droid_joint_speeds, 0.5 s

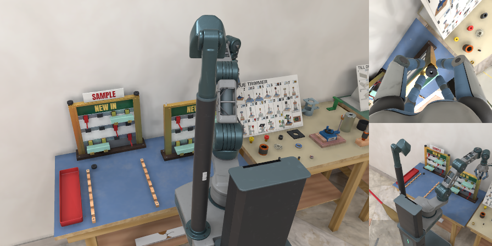R joints 16 -2 31 59 55 90 110, 610 -211 348, 0 0 -100, -100 -1 0, 44, tips 0 -31 157, 31 0 157, 0 32 157, -31 0 158. Torso joints 595. Base. Camera -700 416 1096, 80 -24 -55, -28 -96 2

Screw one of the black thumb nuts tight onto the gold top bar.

[0.21, -0.28, -0.03, 0.03, -0.13, 0.01, -1.87, 0.72, 0.000, 0.000, 0.000, 0.000, 0.000, 0.000, 0.000, 0.000, 0.000, 0.000, 0.000, 0.000, -0.003, 0.000, 0.000, 0.000]
